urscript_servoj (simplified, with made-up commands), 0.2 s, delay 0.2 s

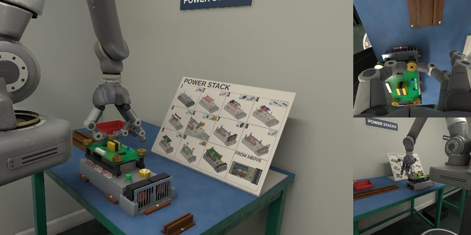R joints 20 14 28 139 -22 35 34, 403 45 102, 0 0 -100, 92 -40 0, 19, tips 0 -23 157, 30 100 174, 0 19 159, -30 98 175. Torso joints 747. Base. Camera -232 -564 391, 84 49 -24, 52 -85 6
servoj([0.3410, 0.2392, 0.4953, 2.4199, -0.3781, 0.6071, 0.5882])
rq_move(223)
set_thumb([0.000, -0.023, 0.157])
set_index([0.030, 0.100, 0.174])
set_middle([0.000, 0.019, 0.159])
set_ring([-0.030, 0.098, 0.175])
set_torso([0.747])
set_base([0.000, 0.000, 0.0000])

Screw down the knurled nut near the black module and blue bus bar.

servoj([0.1960, 0.2225, 0.3418, 2.4231, -0.2934, 0.5951, 1.2489])
rq_move(221)
set_thumb([0.000, -0.025, 0.157])
set_index([0.030, 0.101, 0.174])
set_middle([0.000, 0.021, 0.160])
set_ring([-0.030, 0.098, 0.176])
set_base([0.000, 0.000, 0.0002])
